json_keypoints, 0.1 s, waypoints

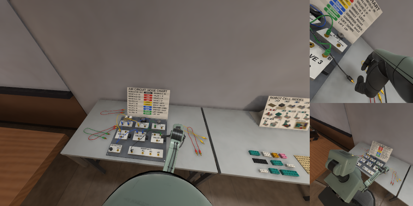R 573 -153 81, 2 -19 -98, 99 -14 4, 10, tips 22 35 129, 24 78 131, 8 52 89, -14 48 80. Base. Head 3 44. Camera 112 4 889, 72 4 -70, 5 -100 0
{"arm": {"points": [570.8, -130.4, 198.7, 557.6, -150.6, 80.2, 587.7, -155.0, 81.5], "thumb": [22.1, 35.4, 128.9], "index": [23.6, 77.6, 130.7], "middle": [8.0, 52.2, 89.3], "ring": [-13.7, 48.3, 79.9]}, "base": [0.0, 0.0, 0.000], "head": [0.053, 0.769]}

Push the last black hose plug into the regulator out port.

{"arm": {"points": [570.3, -130.1, 186.7, 557.6, -150.6, 68.1, 587.7, -155.1, 69.6], "thumb": [22.0, 35.5, 128.9], "index": [23.7, 77.5, 130.6], "middle": [8.0, 52.2, 88.9], "ring": [-13.7, 48.3, 80.0]}, "base": [-0.5, 0.0, 0.000], "head": [0.059, 0.782]}
